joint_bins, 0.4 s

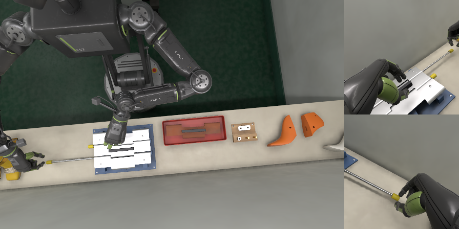R joints 40 57 -32 97 -119 66 -153, 544 -330 940, 0 21 -98, 100 0 0, 5, tips 15 32 124, 15 62 125, 7 43 74, -10 40 66, -22 39 60. L joints 70 42 -74 126 34 -64 77, 470 20 1013, 19 -37 -91, -92 25 -29, 24, tips 15 -28 124, 24 -66 125, 6 -66 125, -10 -40 66, -21 -39 60. Torso joints 430. Base. Camera 470 295 1861, -9 1 -100, 9 100 0

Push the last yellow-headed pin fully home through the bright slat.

120 130 125 115 126 114 114 14 128 128 128 128 128 128 128 128 128 128 128 128 128 128 128 128 128 128 128 128 128 128 63 128 128 128 128 128 128 128 128 128 128 128 128 128 128 128 128 128 128 128
